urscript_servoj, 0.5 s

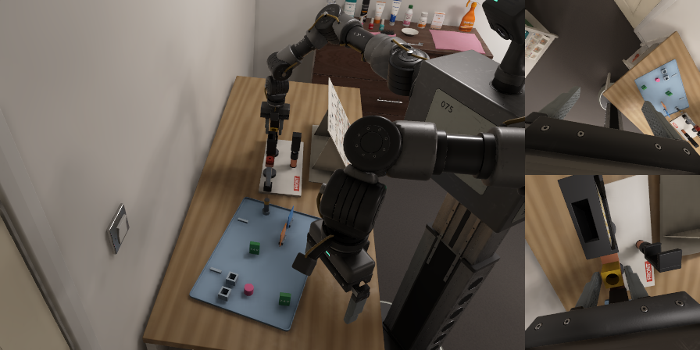R joints 76 96 -121 84 -45 6 23, 203 -721 965, 0 1 -100, -84 55 0, 42. L joints 126 9 -127 72 -74 43 147, 608 177 1338, 0 0 -100, 0 -100 0, 110. Torso joints 936. Base. Camera 929 482 1952, -37 -65 -66, -89 46 5
servoj([1.3264, 1.6823, -2.1146, 1.4707, -0.7888, 0.1032, 0.3992]) # right
rq_move(158) # right
servoj([2.2046, 0.1623, -2.2197, 1.2511, -1.2844, 0.7531, 2.5599]) # left
rq_move(0) # left
set_torso([0.936])
set_base([0.000, 0.000, 0.0000])

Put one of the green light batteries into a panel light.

servoj([1.3789, 1.7272, -1.8667, 1.7145, -1.0912, -0.0339, 0.5620]) # right
servoj([2.2016, 0.1569, -2.2248, 1.2403, -1.2841, 0.7580, 2.5539]) # left
set_base([0.000, 0.000, -0.0001])
